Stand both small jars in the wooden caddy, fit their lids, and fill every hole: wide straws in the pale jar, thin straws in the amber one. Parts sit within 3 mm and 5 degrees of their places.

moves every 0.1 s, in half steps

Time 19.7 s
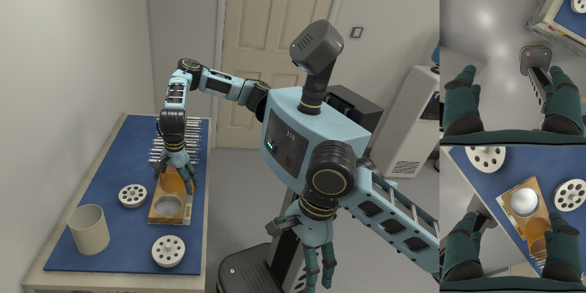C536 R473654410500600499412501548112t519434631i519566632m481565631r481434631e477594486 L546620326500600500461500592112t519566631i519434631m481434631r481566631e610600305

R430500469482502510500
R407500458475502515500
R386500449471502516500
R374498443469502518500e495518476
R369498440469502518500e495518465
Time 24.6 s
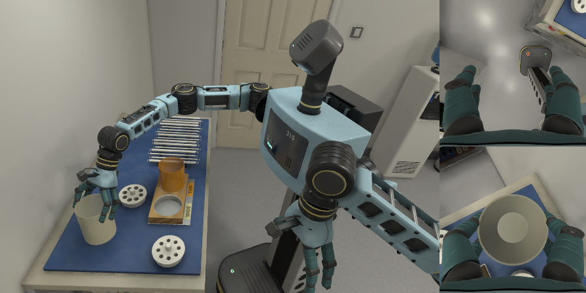C536 R418662386476584450410500543087t519449631i519552631m481551632r481449632e475611476 L545620326500600500461500592112t519566631i519434631m481434631r481566631e610600305

R609452583503464497500e507472620
R613456584503462497500
R618466583501462499500
R622480581501462499500
R620500577500466500500
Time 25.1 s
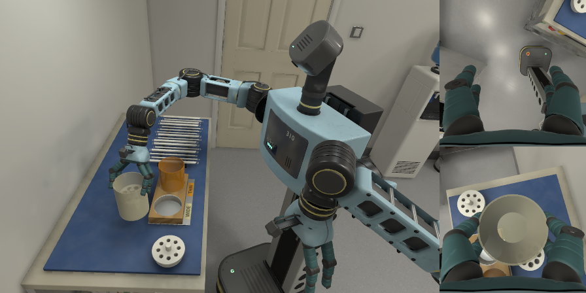C536 R442654402490584447402499518087t519449631i519552631m481551632r481449632e479607502 L545620326500600500461500592112t519566631i519434631m481434631r481566631e610600305

R617514571500470500500e537508586
R603522560499476499500e538504576
R586524549499480499500e532506559
R559526534
R534526519501492499500
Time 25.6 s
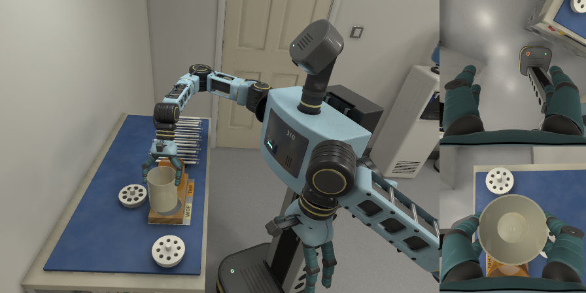C536 R463658414498583445400498502087t519449631i519552631m481551632r481449632e487609517 L546620326500600500461500592112t519566631i519434631m481434631r481566631e610600305

R516520510
hold
hold
hold
hold
R503502500
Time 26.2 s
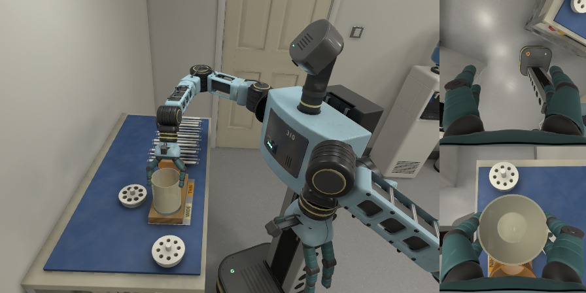C536 R465661415499584446400499500087t519449631i519552631m481551632r481449632e488610518 L545620326500600500461500592112t519566631i519434631m481434631r481566631e610600305

R503506500
R503510500
R501512501
R501512501
R501512501
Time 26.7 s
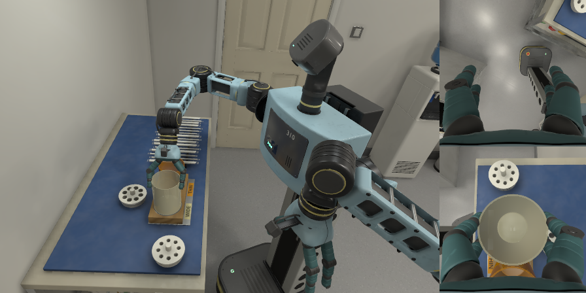C536 R465663415499584446400499500087t519449631i519552631m481551632r481449632e487610518 L545620326500600500461500592112t519566631i519434631m481434631r481566631e610600305

R503510503
R503510503
R501512501
R501512501
R501512501
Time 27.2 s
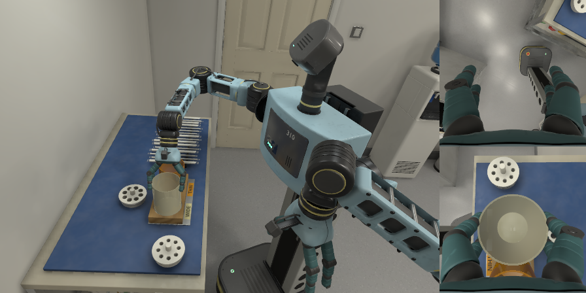C536 R465666415499584446400499500087t519449631i519552631m481551632r481449632e487611518 L545620326500600500461500592112t519566631i519434631m481434631r481566631e610600305

R501512501
R501512501
R501512501
R501512501
R501512501
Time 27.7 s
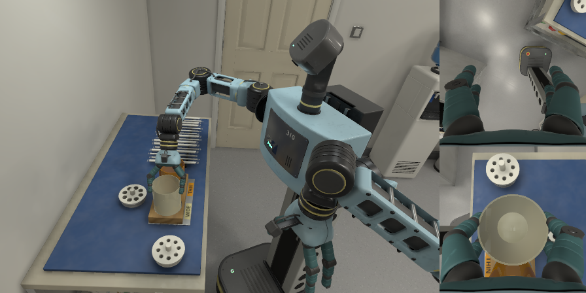C536 R465669415499584446400499500087t519449631i519552631m481551632r481449632e487612517 L545620326500600500461500592112t519566631i519434631m481434631r481566631e610600305

R501512501
R501510501
R501508501
R501508501
R501498501
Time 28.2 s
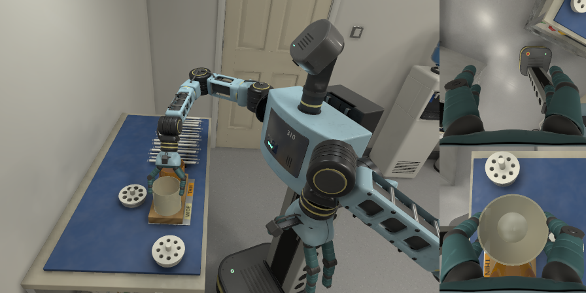C536 R465670415499584445400499500087t519449631i519552631m481551632r481449632e487613517 L546620326500600500461500592112t519566631i519434631m481434631r481566631e610600305

hold
hold
R501500501
hold
hold
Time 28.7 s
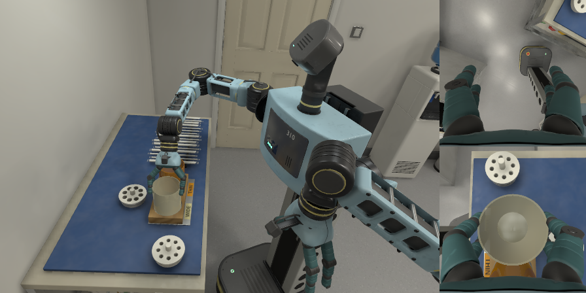C536 R465670415499584446400499500087t519449631i519552631m481551632r481449632e487613517 L545620326500600500461500592112t519566631i519434631m481434631r481566631e610600305

Rt500511501i500483501m500484501r500516501
Rt500504501i500494501m500494501r500505501
Rt500499500i500501500m500501500r500499500
Rt500497500i500503500m500503500r500497500
Rt500495500i500504500m500505500r500495500
Rt500487500i500512500m500513500r500487500
Ri500511500m500509500r500490500
Rt500494500i500506500
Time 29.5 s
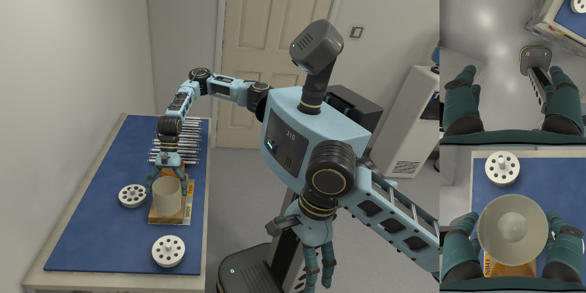C536 R465670415499584446400499500112t519436631i519564631m481563632r481437632e487613517 L545620326500600500461500592112t519566631i519434631m481434631r481566631e610600305

R501494501
R501474501t499501500i500499500
R502448507i500499500
R503424531503508494500
R503410564508518486500
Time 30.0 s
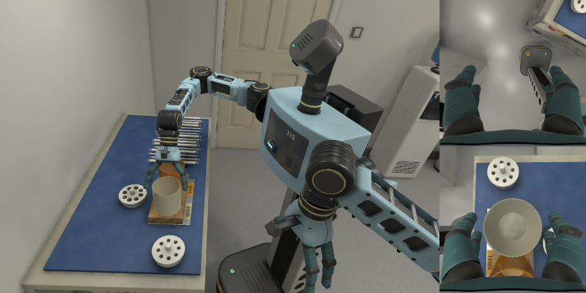C536 R465663416499584446400500501112t518435631i519564631m481564632r481435631e488611519 L545620326500600500461500592112t519566631i519434631m481434631r481566631e610600305

R493416599514532477500
R478428615519542471500
R452450599525548474500
R426468565531552477500
R402490527535552481500e452476440
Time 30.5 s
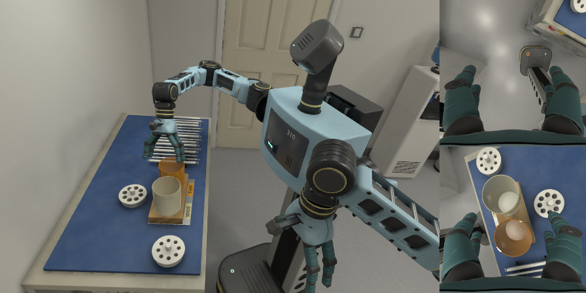C536 R458650436500591458406515531112t518435631i519564631m481564632r481435631e494607526 L546620326500600500461500592112t519566631i519434631m481434631r481566631e610600305

R388508498539552482500
R389542477542550488500
R400574462544544492500
R420600453541534498500
R441610452537524499500
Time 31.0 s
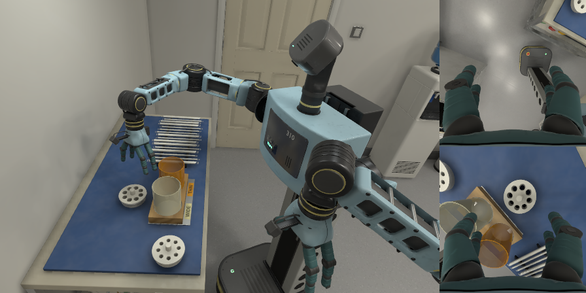C536 R436660433501599486424510564112t518435631i519564631m481564632r481435631e480605503 L545620326500600500461500592112t519566631i519434631m481434631r481566631e610600305

R464594460528514502500
R480572472518508504500
R491540486510504504500
hold
R500504500
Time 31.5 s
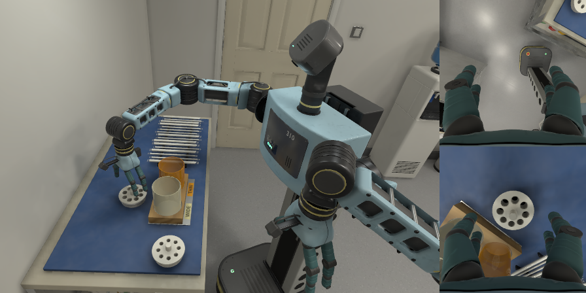C536 R430674427500600500429500570112t518435631i519564631m481564632r481435631e476609488 L545620326500600500461500592112t519566631i519434631m481434631r481566631e610600305

hold
hold
hold
hold
R501520501e498502493
R500540503500502500500
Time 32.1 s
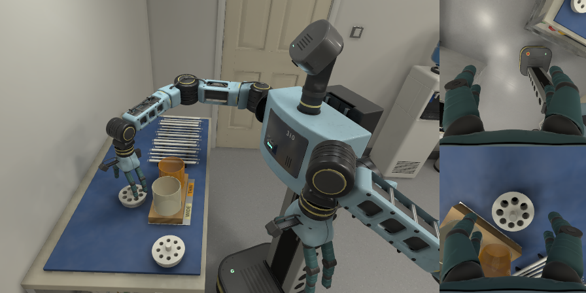C536 R430676427500600500429500570112t518435631i519564631m481564632r481435631e476609488 L546620326500600500461500592112t519566631i519434631m481434631r481566631e610600305

R500560503
R501568501
R503564503
R503552503
R501530504
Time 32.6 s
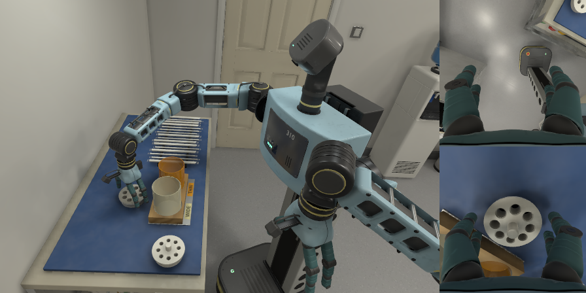C536 R430689427500600500429500571112t518435631i519564631m481564632r481435631e476615486 L545620326500600500461500592112t519566631i519434631m481434631r481566631e610600305

hold
R501502501
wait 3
Rt500506500i500494500m500495499r500505499
Rt500512500i500488500m500489499r500511499
Rt500512500i500488500m500489500r500511500
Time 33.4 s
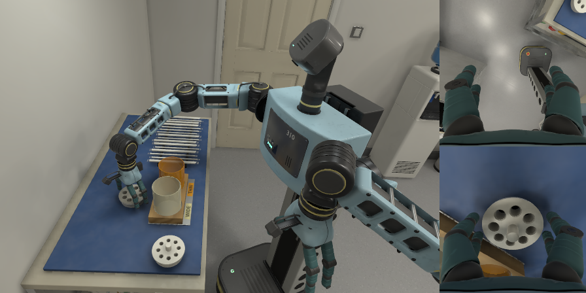C536 R430690427500600500429500571101t518442631i519559631m481559631r481440631e476616486 L545620326500600500461500592112t519566631i519434631m481434631r481566631e610600305

Rt500512500i500489500m500488500r500511500
Rt500511500i500489500m500488500r500512500
Rt500502501i500496501m500496501r500504501
Rt500507501i500487502m500487502r500511502
Rt500512501i500479501m500478502r500519502
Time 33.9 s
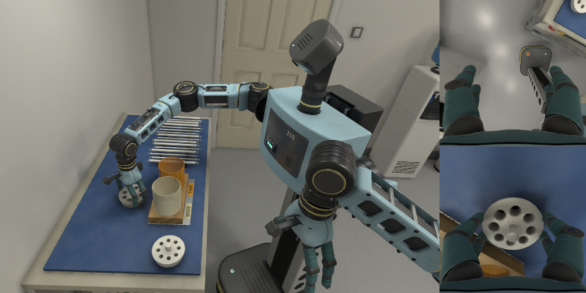C536 R430690427500600500429500571087t518449631i519551631m481553631r481447631e476616486 L545620326500600500461500592112t519566631i519434631m481434631r481566631e610600305

Rt500515501i500477501m500476501r500522501
hold
Rm500478501
Rr500522501
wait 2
R501480501
R501460499
R500434486499498501500
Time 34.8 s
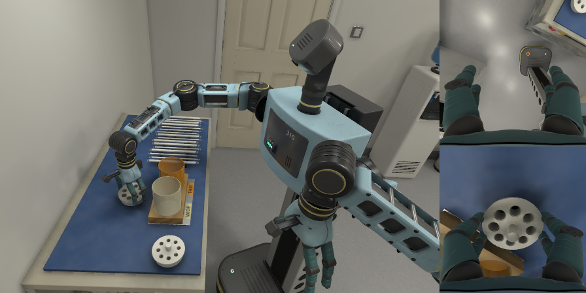C536 R430686427500600500429500571086t519449631i519551632m481552631r481447631e476615486 L545620326500600500461500592112t519566631i519434631m481434631r481566631e610600305

R499414472499494501500e497462483
R501396456497490500500e496454466
R506382445496490501500
R524378440496490501500
R550382442499490501500
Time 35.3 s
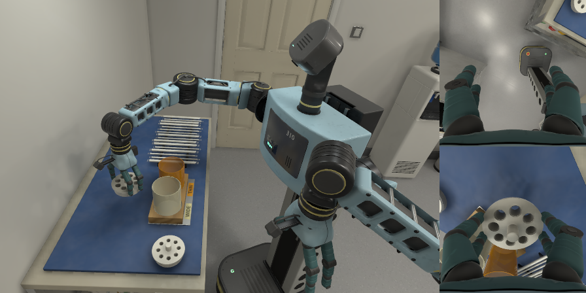C536 R432663416499600498425501566086t519449631i519551632m481552631r481448632e475605481 L545620326500600500461500592112t519566631i519434631m481434631r481566631e610600305

R580394455500492500500
R603414468500492500500
R619450489501494499500e505470527
R625484509504494496500e505482535
R611512523
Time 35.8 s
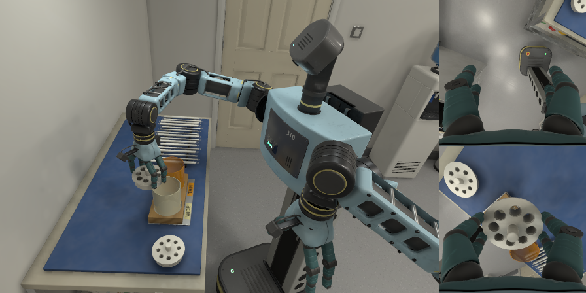C536 R454650411499600499421500562086t519449631i519551632m481552631r481448632e476597484 L546620326500600500461500592112t519566631i519434631m481434631r481566631e610600305

R592524528504496496500
R561530523
R536532515503498497500
R517524508
hold
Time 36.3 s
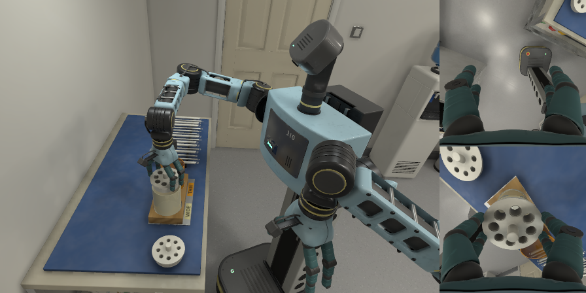C536 R465655414500600501420500560086t519449631i519551632m481552631r481448632e477599489 L545620326500600500461500592112t519566631i519434631m481434631r481566631e610600305

hold
hold
hold
R500502503
R499506504
R499508504501500499500
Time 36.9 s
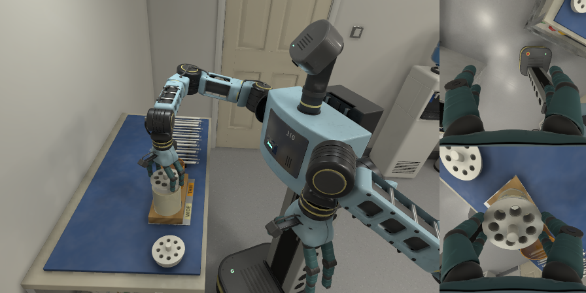C536 R464656414501600501420500561086t519449631i519551632m481552631r481448632e477600489 L545620326500600500461500592112t519566631i519434631m481434631r481566631e610600305

R501510504
R503512503
R501512501
R500512503
R500512503
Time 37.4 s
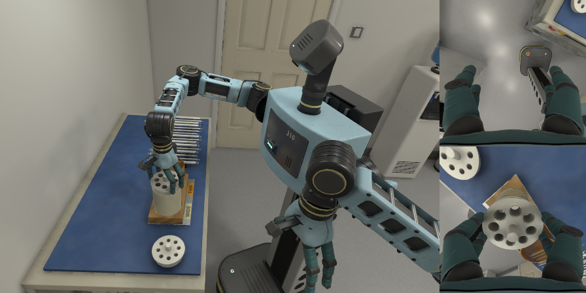C536 R464659415501600502420500561086t519449631i519551632m481552631r481448632e477601489 L545620326500600500461500592112t519566631i519434631m481434631r481566631e610600305

R503512503
R503512503
R503510503
R501510504
R500512503
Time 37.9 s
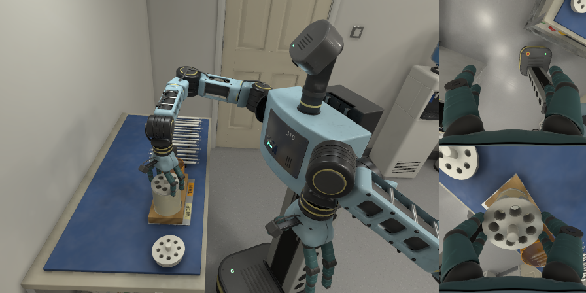C536 R465662415501600502420500561086t519449631i519551632m481552631r481448632e476602489 L545620326500600500461500592112t519566631i519434631m481434631r481566631e610600305

R500512503
R501512501
R503512503
R503510503
hold
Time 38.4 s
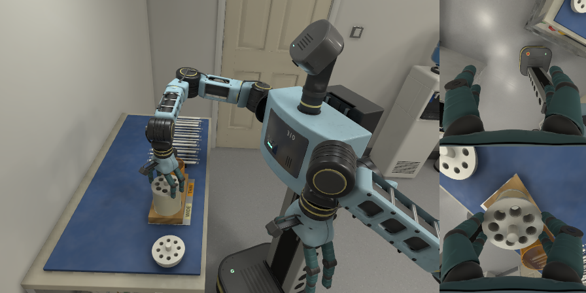C536 R465664415501600501420500561086t519449631i519551632m481552631r481448631e476603489 L546620326500600500461500592112t519566631i519434631m481434631r481566631e610600305

R500500503
hold
hold
hold
R503500503
Ri501479501m501478501r501522501
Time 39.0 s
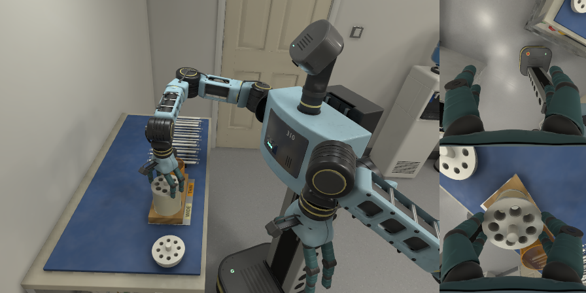C536 R464663415501600501420500561086t519449631i519551632m481552631r481448632e476603489 L545620326500600500461500592112t519566631i519434631m481434631r481566631e610600305

Rt499512501i501482501m501481501r501518501
Rt500505501i500492501m500492501r500508501
Rt500499500i500501500m500501500r500499500
Rt500497500i500503500m500503500r500497500
Rt500496500i500504500m500504500r500495500
Rt500489500i500511500m500511500r500488500
Rt500489500r500491500
Rt500493500m500506500r500495500
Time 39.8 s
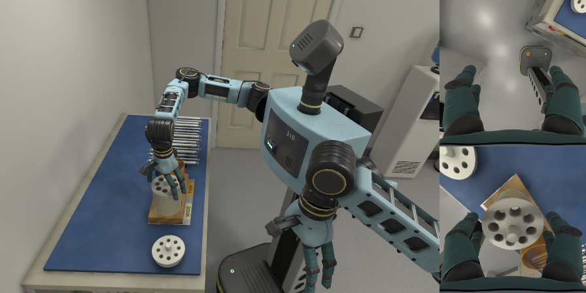C536 R465664415501600502420500561110t519436631i519563631m481564631r481436631e476603489 L545620326500600500461500592112t519566631i519434631m481434631r481566631e610600305

R501498501
R501480501
R501456501
R502440474499498501500
R503440439499494501500
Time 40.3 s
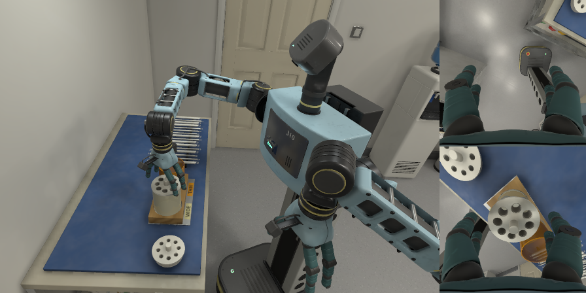C536 R465657412501600501420500560112t519436631i519564631m481565631r481436631e476601488 L545620326500600500461500592112t519566631i519434631m481434631r481566631e610600305

R511464397500488503500
R519494368500482503500e506494370
R528532358499478501500e514512361
R534558361499476501500e526526364
R534578380496476501500
